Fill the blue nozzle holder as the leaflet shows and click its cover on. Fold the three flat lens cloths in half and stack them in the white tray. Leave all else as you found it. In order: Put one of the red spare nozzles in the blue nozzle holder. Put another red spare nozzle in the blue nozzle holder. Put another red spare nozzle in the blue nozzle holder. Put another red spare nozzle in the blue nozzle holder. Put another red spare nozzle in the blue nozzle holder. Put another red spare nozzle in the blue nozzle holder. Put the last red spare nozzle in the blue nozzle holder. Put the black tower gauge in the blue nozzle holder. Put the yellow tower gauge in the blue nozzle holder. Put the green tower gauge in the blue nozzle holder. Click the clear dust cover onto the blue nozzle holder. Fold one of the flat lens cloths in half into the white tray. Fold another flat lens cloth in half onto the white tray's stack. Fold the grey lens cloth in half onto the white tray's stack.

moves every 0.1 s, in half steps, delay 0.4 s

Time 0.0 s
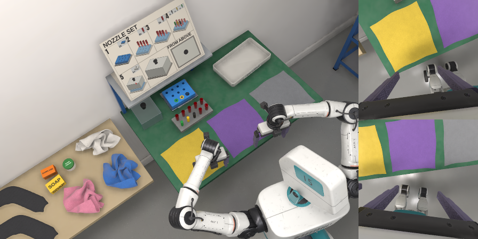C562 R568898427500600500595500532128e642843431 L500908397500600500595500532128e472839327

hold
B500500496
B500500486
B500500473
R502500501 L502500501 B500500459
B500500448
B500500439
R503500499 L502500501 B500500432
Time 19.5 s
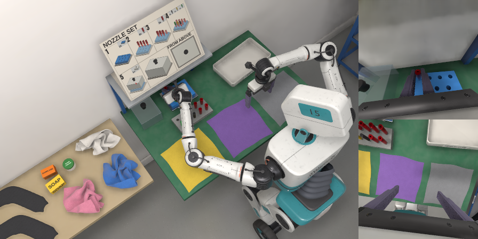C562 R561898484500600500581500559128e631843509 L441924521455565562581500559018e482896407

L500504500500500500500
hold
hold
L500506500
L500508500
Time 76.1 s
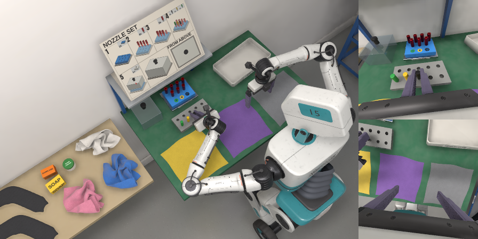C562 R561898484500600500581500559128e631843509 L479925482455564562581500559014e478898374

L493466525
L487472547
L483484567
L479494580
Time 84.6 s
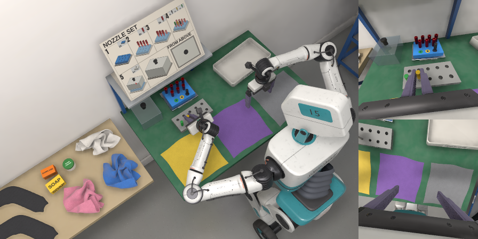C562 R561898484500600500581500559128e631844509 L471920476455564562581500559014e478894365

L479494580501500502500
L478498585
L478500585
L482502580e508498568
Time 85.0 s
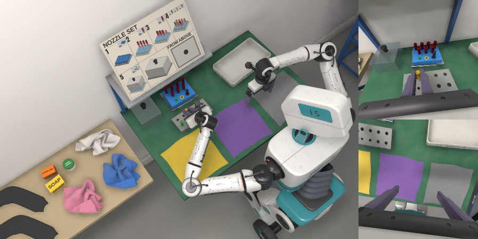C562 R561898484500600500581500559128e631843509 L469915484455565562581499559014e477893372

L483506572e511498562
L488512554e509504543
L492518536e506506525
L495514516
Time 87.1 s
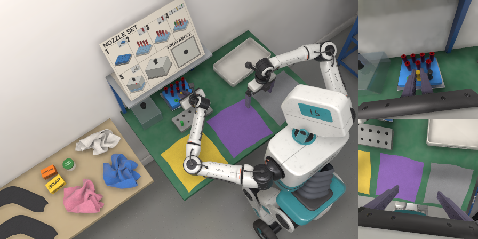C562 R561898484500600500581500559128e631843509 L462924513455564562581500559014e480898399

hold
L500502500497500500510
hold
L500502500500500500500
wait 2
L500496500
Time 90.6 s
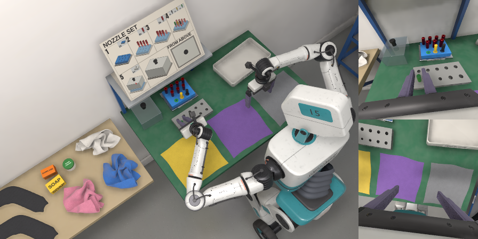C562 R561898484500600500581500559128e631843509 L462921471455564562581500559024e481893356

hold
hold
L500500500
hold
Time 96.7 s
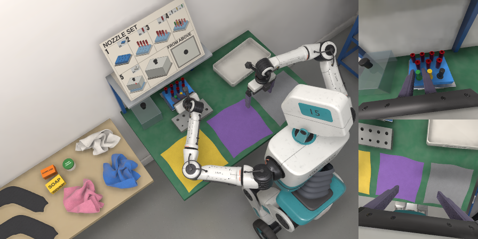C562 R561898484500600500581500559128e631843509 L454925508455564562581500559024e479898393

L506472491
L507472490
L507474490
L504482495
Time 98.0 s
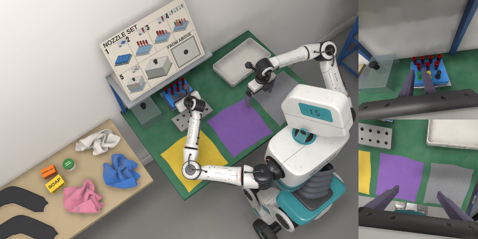C562 R561898484500600500581500559128e631843509 L456916505454564562580500560024e478895392

L473486473507476510500e498492494
L467490479507476510500e501502504
L467498485506476511500e502508513
L463502487506476511503e503506518
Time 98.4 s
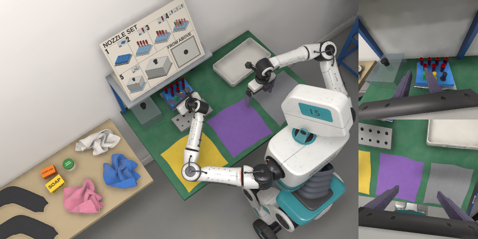C562 R561898484500600500581500559128e631843509 L452913499441558557570500572046e478895389

L461502487504476509500
L461502487504476509500
L461504487506476511500
L461504487506474511500
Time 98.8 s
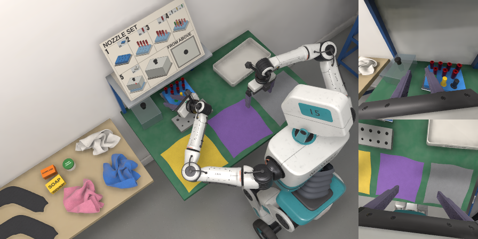C562 R561898483500600500581500559128e631843509 L446911495429551549557501582046e478895390

L461502487504476512500
L462502486503476510503
L460504490504480509500
L456508495503484508500
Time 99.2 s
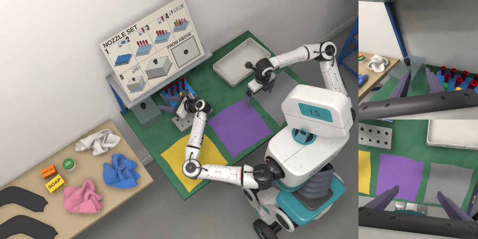C562 R561898484500600500581500559128e631843509 L436912491417543535539501592049e479898396

L450514502502490503500
L447518509e502498506
L446512510
L448506511
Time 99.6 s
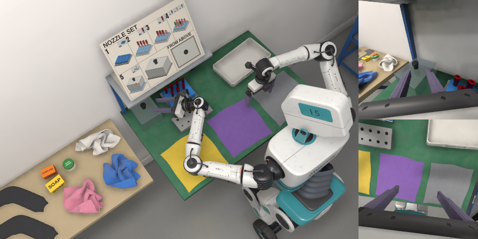C562 R561898484500600500581500559128e631843509 L427913489409535522523500597052e481899401

L460504510
L472502506
L485498503
hold
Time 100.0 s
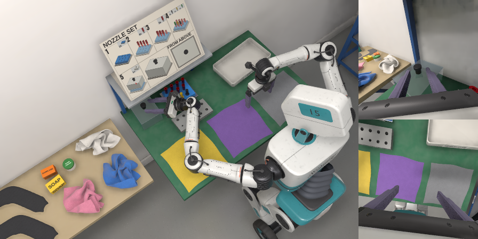C562 R561898484500600500581500559128e631843509 L416916491408535519520500598052e481899404

hold
L500500500
hold
hold
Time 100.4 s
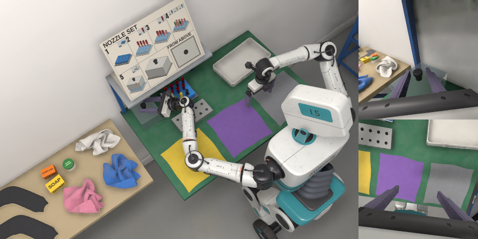C562 R561898484500600500581500559128e631843509 L410916492408535519520500598052e482899405

L500500500500500500460
L500500500500500500460
L500500500500500500460
L500500500500500500461
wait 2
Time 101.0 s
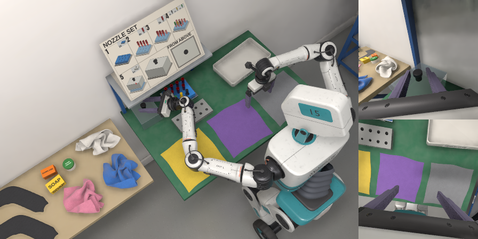C562 R561898484500600500581500559128e631843509 L410916492408535519521500598050e482899405

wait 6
L501502502
hold
hold
L501494502
L501486502
L503472500
L503464498501502502500
L507462492
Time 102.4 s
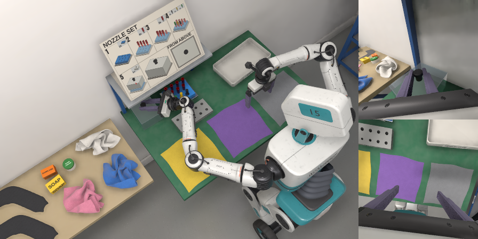C562 R561898484500600500581500559128e631843509 L410916492408535519521500598029e482899405

L509464488500504500500
L511466492500506500500
L510466490
L508474491498502501500e495484484
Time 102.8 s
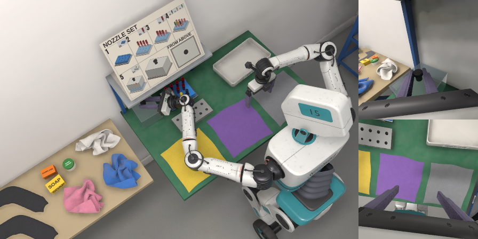C562 R561898484500600500581500559128e631843509 L411909491408534520522500598029e481897404

L506482495498504501500
L503490498
hold
hold
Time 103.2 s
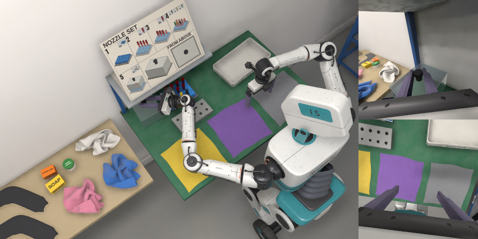C562 R561898484500600500581500559128e631843509 L413903490409534523525500597029e480895401

L507490500500504500500
L514478499500508500500
L522466499501514502500
L526466501500518500500
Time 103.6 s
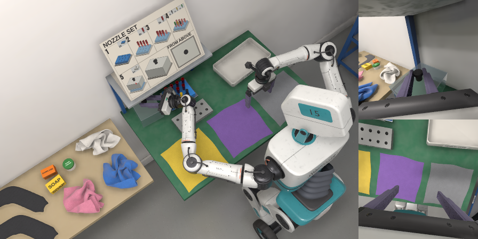C562 R561898484500600500581500559128e631843509 L414902489409534524526500597029e479893399

L526474505500522500500
L527486513500524500500
L525496517500526500500
L526496518500526500500
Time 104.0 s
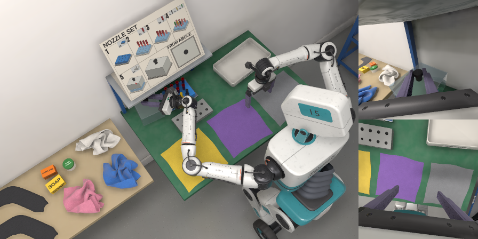C562 R561898484500600500581500559128e631843509 L418896489412534533536500593029e478892394

L525496517500526500500
L525498517500526500500
L527498517500526500500
L527498517500526500500
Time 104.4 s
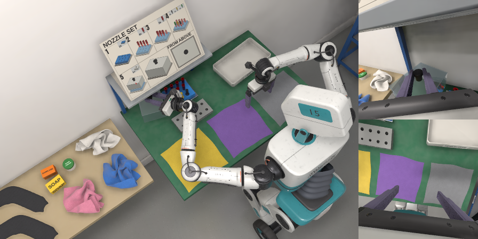C562 R561898484500600500581500559128e631843509 L423894492419534547551500586029e477892389

L526498518500526500500e499494476
L525498521500526500500e500496480
L525498521500526500500e500496480
L525500521500526500500
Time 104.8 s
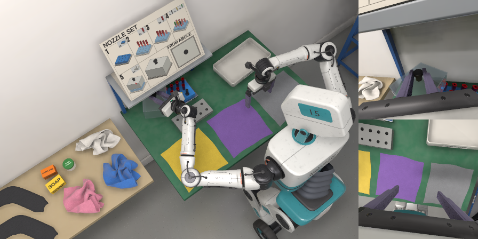C562 R561898484500600500581500559128e631843509 L429893496430534562567500575029e477892382

L525498521500526500500
L525500521500526500500
L525498521500524500500
L527500520500524500500
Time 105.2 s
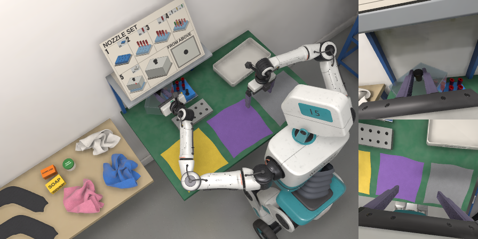C562 R561898484500600500581500559128e631843509 L435893500444535575580500560029e477891378

L529498519500526500500
L526500518500526500500
L526500518500526500500
L527500520501526502500
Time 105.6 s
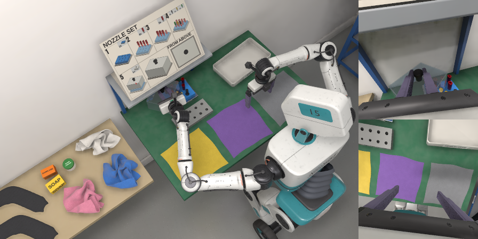C562 R561898484500600500581500559128e631843509 L440893505459535584590500543029e477891376

L527498523501526502500
L525500524500526500500
L523500525500526500500
L525500527500524500500
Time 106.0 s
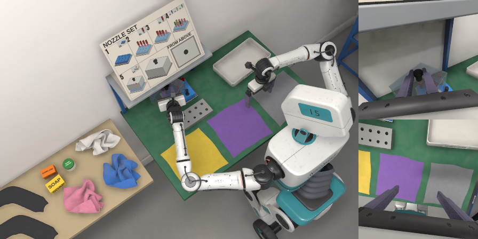C562 R561898484500600500581500559128e631843509 L447893510479534592598500522029e477891378

L526500525500524500500
L525500524501526502500
L524500522501524502500
L521500522500520500500
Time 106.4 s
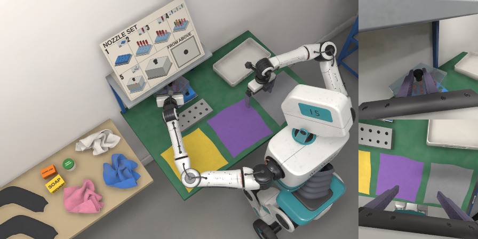C562 R561898484500600500581500559128e631843509 L452894514495535594600500505029e477893382

L517500517500516500500
L513500511500512500500
L506506505500506500500
L501510502e500502500
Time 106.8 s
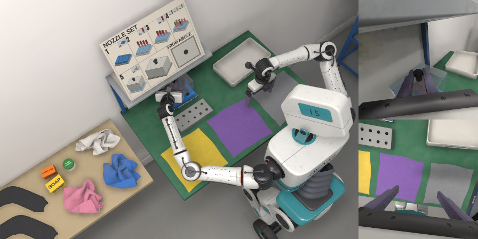C562 R561898484500600500581500559128e631843509 L458894520514534593599500485029e478895393

L500518500e498502494
L499524498
L500526500
L500528500500502500500
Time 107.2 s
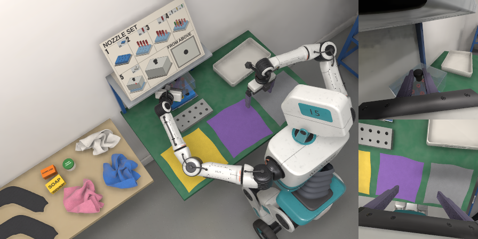C562 R561898484500600500581500559128e631843509 L459895522520534592598500479029e479895397

L500528500
L500526500
L502518499
L502514499
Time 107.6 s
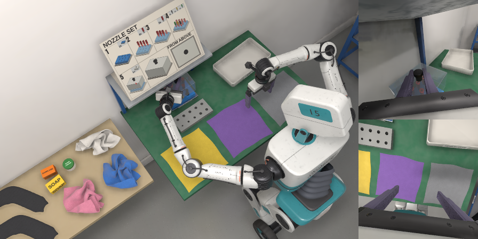C562 R561898484500600500581500559128e631843509 L459901522520534592598500479029e479898396

L500506500
hold
hold
hold
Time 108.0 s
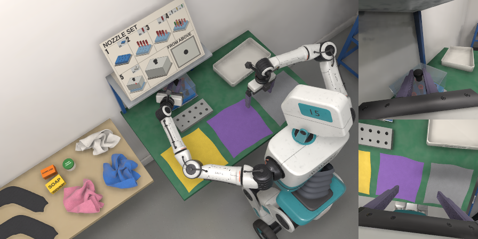C562 R561898484500600500581500559128e631843509 L459906522520534592598500478029e479900395

L500500500
hold
L502502499
L502504499
L499508498
L499510498
L500510500
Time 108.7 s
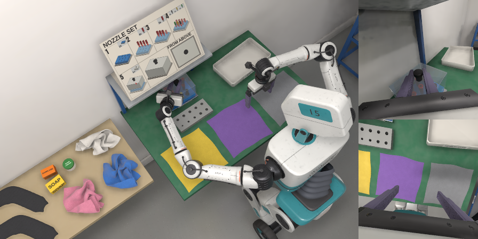C562 R561898484500600500581500559128e631843509 L459906522521534592598500478029e479901395

L500510500
L502510499
L502512499
L500512500
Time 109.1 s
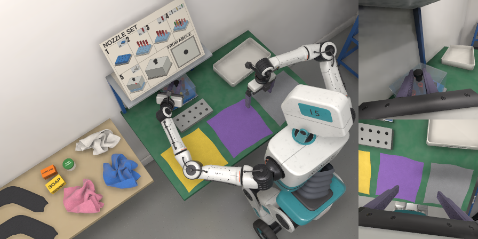C562 R561898484500600500581500559128e631843509 L459908522520534592598500478029e479902395

L500512500
L500512500
L500512500
L500510500500498500500
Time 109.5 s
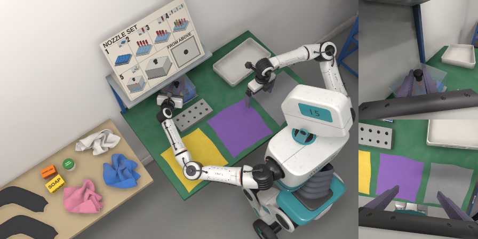C562 R561898484500600500581500559128e631843509 L459911521520535592598500478029e479903394

L500512500
hold
hold
hold
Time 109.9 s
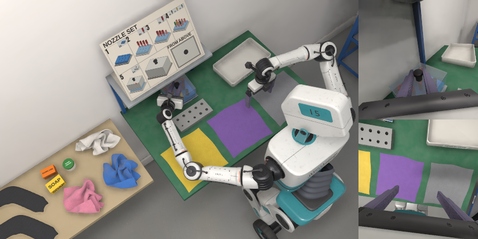C562 R561898483500600500581500559128e631843509 L459912521520534592598500479029e480904394

L500516500
L500522500
L500526500
L500532500
L500536500
L500538500
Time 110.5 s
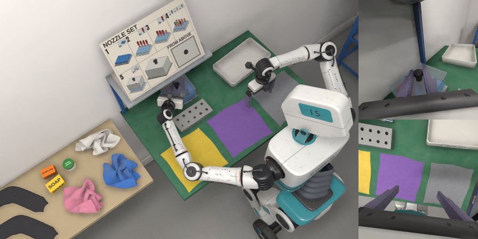C562 R562898483500600500581500559128e631843509 L459912521520533592598500479029e480904394

hold
hold
hold
L502530499
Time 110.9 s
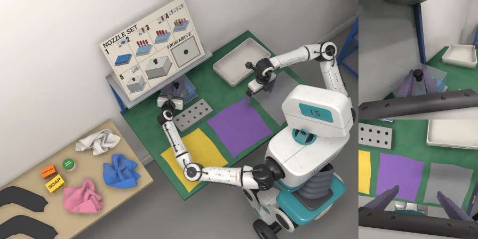C562 R562898483500600500581500559128e631843509 L459913522520531593598500479029e480906394

L502524499
L502516499
L502508499e497486500
L502502499
L502496499
L502494499
L500490500
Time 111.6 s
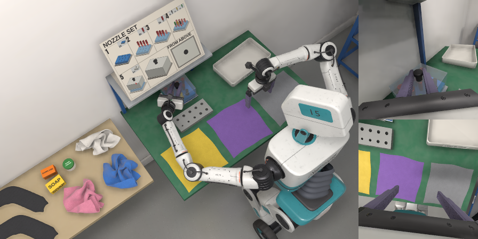C562 R561898483500600500581500559128e631843509 L459913522520533592598500479029e480904394

hold
hold
hold
L502494499
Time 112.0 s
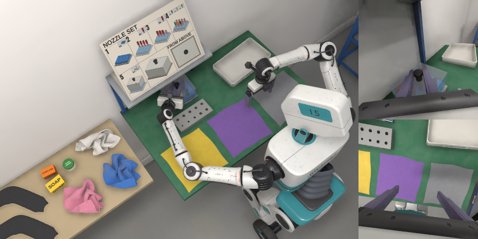C562 R561898484500600500581500559128e631843509 L459913522519535592598500479029e479903394

L502498499502502499523
L502500499
hold
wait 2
L500508500500500500500
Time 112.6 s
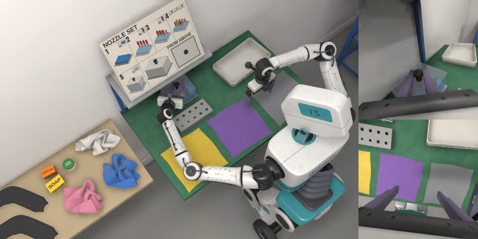C562 R561898484500600500581500559128e631843509 L459913522520535592598500479029e480903394

hold
hold
hold
hold
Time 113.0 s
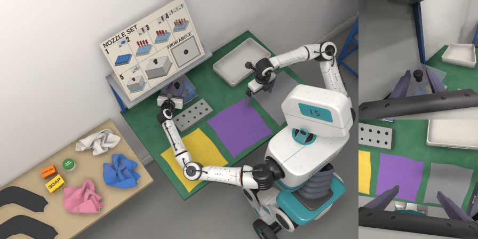C562 R561898484500600500581500559128e631843509 L459912521520534592598500479052e480903394

L500500497
L498496487
L494490472
L488484454
L489480441500500500503
L490480433497496500500
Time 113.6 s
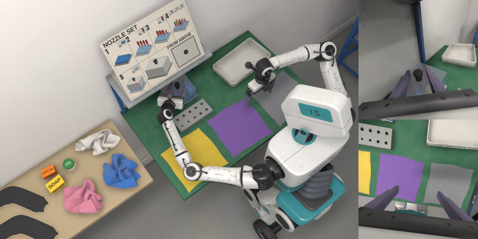C562 R561898484500600500581500559128e631843509 L459912520520534592598500479052e479904393

L491482427493490500504
L491484424491486502500
L493486423491486502506e506470416
L493488423490488500500
